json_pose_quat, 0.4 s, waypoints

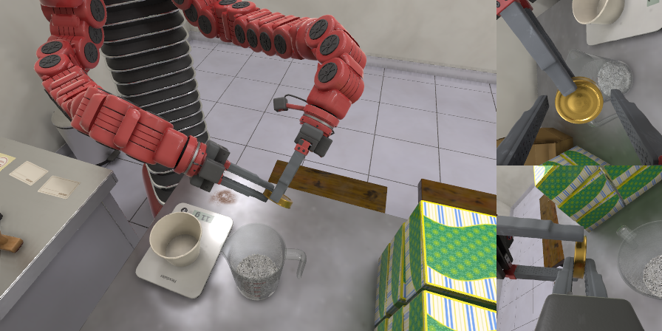R 787 74 234, 44 72 -53, 32 -68 -66, 13. L 797 101 225, 32 -68 -66, -54 44 -72, 78. Camera 1099 -82 695, -62 25 -74, 41 91 -4
{"right": {"position": [0.787, 0.074, 0.234], "rotation": [0.396, -0.873, -0.057, -0.278], "gripper": 0.013}, "left": {"position": [0.797, 0.101, 0.225], "rotation": [0.028, -0.334, 0.847, -0.412], "gripper": 0.078}}

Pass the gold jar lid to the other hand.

{"right": {"position": [0.786, 0.074, 0.234], "rotation": [0.391, -0.873, -0.061, -0.284], "gripper": 0.000}, "left": {"position": [0.792, 0.133, 0.241], "rotation": [0.016, -0.416, 0.805, -0.423]}}
